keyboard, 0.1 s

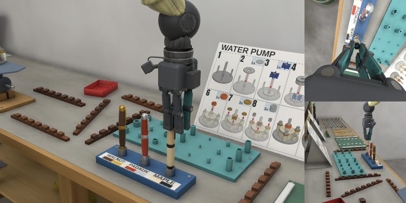R 56 339 732, 0 100 -1, 61 0 79, 15. Base. Camera 509, 0 37 93, 100 0 0

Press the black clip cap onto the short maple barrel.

> r2 w1 x15
